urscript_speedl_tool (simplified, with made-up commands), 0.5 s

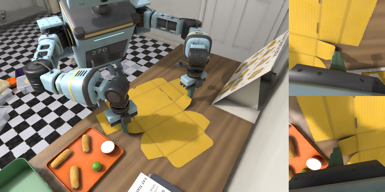R -105 605 448, -1 100 -1, 85 1 53, 0. L 198 605 640, 0 100 1, 85 -1 53, 0. Base. Camera 642, -3 69 73, 100 4 0

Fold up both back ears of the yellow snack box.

right: speedl(in_tool([-0.001, -0.011, 0.038, -0.10, 0.00, 0.00]), a=5)
right: rq_move(255)
left: speedl(in_tool([-0.001, 0.009, 0.039, 0.11, -0.01, -0.01]), a=5)
left: rq_move(255)
set_base([0.000, 0.000, 0.000])
